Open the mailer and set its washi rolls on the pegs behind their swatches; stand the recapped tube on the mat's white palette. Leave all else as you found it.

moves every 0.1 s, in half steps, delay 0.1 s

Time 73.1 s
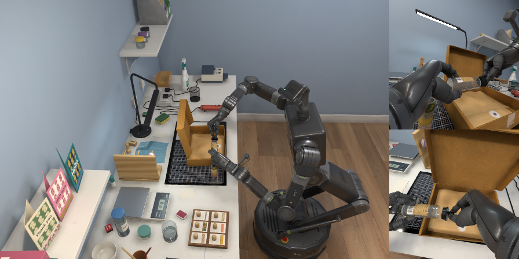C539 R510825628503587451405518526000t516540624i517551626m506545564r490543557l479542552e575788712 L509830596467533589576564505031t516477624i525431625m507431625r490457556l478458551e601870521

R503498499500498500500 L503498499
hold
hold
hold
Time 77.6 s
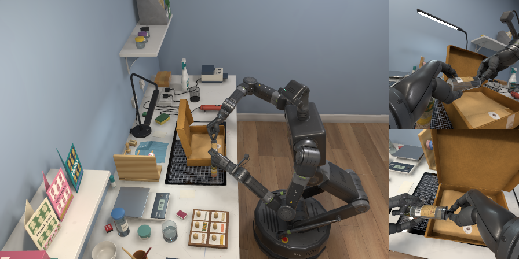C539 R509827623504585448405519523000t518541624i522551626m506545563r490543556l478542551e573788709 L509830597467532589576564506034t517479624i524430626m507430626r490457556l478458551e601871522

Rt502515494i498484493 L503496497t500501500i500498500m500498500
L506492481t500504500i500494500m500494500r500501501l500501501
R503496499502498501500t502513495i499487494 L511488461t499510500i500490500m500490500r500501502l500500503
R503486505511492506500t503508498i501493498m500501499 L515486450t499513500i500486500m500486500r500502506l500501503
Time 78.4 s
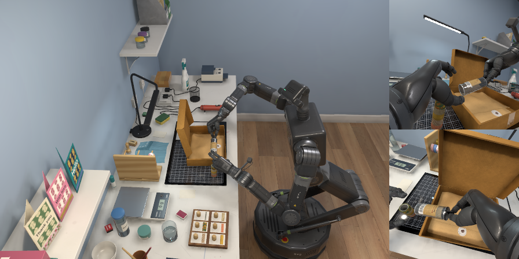C539 R509823626502591459402509517000t516539624i517550625m506545563r490543556l478542551e573785709 L512827585467532589576564505068t516495624i524411626m507412626r490460561l478460557e604867510

hold
R502498501502498501500 Lr500499502
hold
Ll501501501
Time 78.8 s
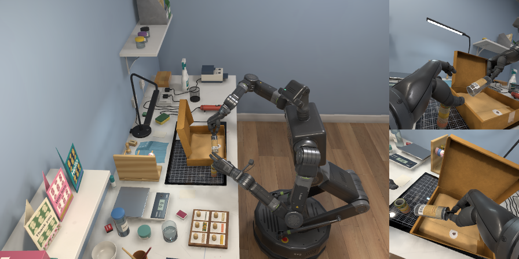C539 R509820628499595468401502510000t516540624i517551626m506545564r490543557l478542552e574783709 L513827582467532589576564505070t515496624i524411626m506411626r490461565l478460558e605866506

hold
Lr500500501
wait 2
Li499499500m500500499
Lt500504500i498495500m499512497
Lt500510500i495489500m499532482
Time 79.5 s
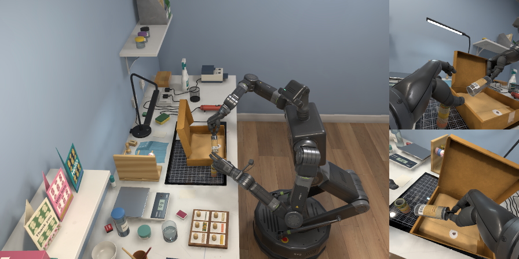C539 R509820628499595468401502510000t516540624i517551626m506545564r490543557l478542552e574783709 L513826582467532589576564505070t515496624i523410626m506412625r490460566l479461560e605866506

Lt500514499i494486498m500539464
Lt500512499i494490498m501531459
Lm501514472
hold
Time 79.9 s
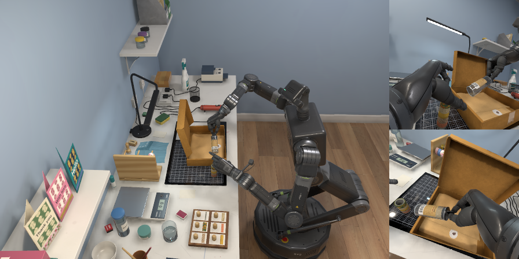C539 R509820628499595468401502510000t516540624i517551626m506545564r490543557l478542552e574783709 L513826582467532589576564505071t515511623i516395624m506455585r490460566l479461560e605866506

Lm500501494
Lm500500495
R503490505507494504500t501508497i501494498 L502498501493500502500t500491501i499505501
R502478513521484513500e504480499 L500498500480502502500t500485501i499510501
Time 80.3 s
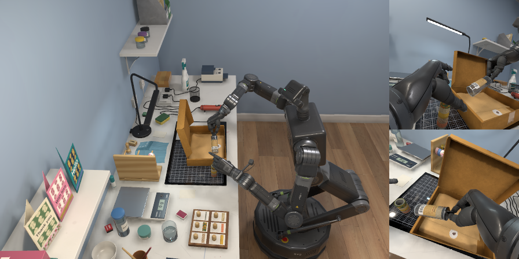C539 R509820628499595468401502510000t516540624i517551626m506545564r490543557l478542552e574783709 L513827582467532589576564505071t515512623i516395624m506457575r490460566l479461560e605866506

R504472520533476522500e511468504 L496496499467502504500t500485499i500511501
R506478521537474523500e509476503 L494494498458504505500t500489494i500513496
R506486521538474524500e509484505 L492494497452504505500t500489487i500513489
R504492520537474523500e509488505 L492496499451504507500t501490485i501513483
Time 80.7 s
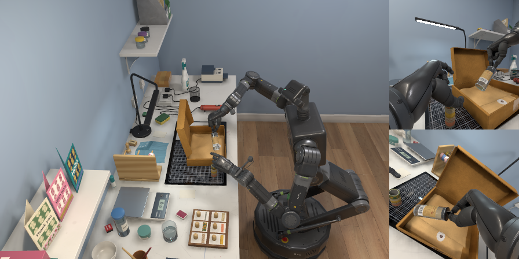C539 R509816632489599488401488494000t516539624i517550625m506545564r490543557l478542552e575778710 L512827582467550580575566489044t515493621i515412623m506457574r490460566l479461560e600862503

R504490520537474523500 L492496499451504507500t501492496i500504498
R504490520537474523500 L495496503451504507500t500489498i501512495m500500497r500499498l500500498
R506492521537474523500 L496496501452504505500t500499496i500502495m500499500r500499500l500499500
R506494521537472523500 L493496502452504505500t500495497i501507496m500500499r500500499l500500499
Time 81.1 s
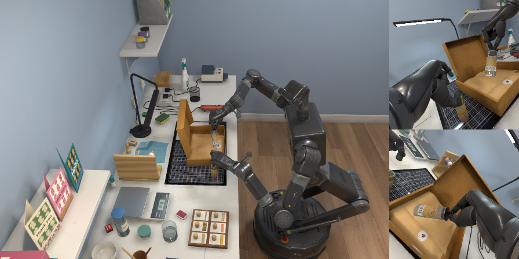C539 R509815637474596510407478472000t516539624i517550625m506545564r490543557l478542552e577776711 L510828581467572560571561466024t516480612i516426613m506457573r490460565l479461559e589855498

R505492523537474523500 L493498502452504505500t501487495i502511496m500500497r500500497l500499498
R505492523537474523500 L493498502451504507500t500503498i500497498m500500501r500500501l500500501
R505494523537474523500 L495498503451504507500
R505494523537474523500 L495498503451504507500i499490500r500500502l500500502
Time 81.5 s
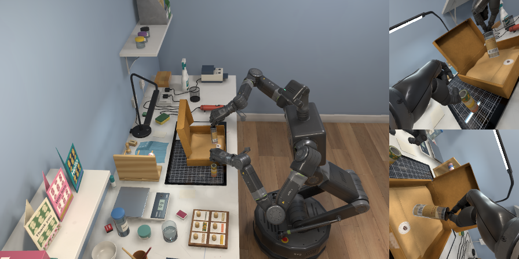C539 R509813642457586527418474450000t516539624i517550625m506545564r490543557l478542552e580776714 L508828580465587535568549446019t516477607i517429607m506457573r490460565l479460558e578846497

R505494523537474523500 L494500504452504505500t500504500l500500501
R505494523538472524500e527500520 L494502504450504504500
R505496523535474520500 L495502503451504507500
R504496520530478518500 L495504503451504507500
